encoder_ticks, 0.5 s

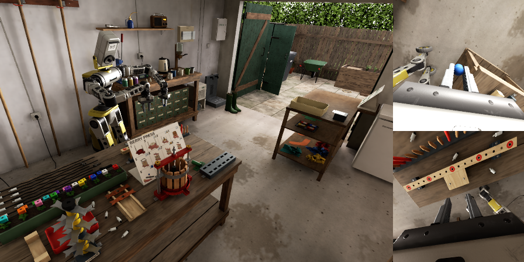R joints 82 35 -76 99 85 -99 103, 453 -133 1035, 1 1 -100, -65 -76 -1, 35. L joints 87 58 -107 95 -94 71 -65, 450 310 907, 0 0 -100, 97 -23 0, 21. Torso joints 472. Base. Camera 1107 -1575 1743, -14 86 -50, 98 19 6
2981,2446,1180,3171,3012,916,3220,35,3039,2704,831,3133,984,2853,1311,21,472,0,0,2048

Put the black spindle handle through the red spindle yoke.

2896,2683,1177,3290,2981,989,2825,35,3039,2704,831,3133,984,2853,1311,0,473,0,0,2048
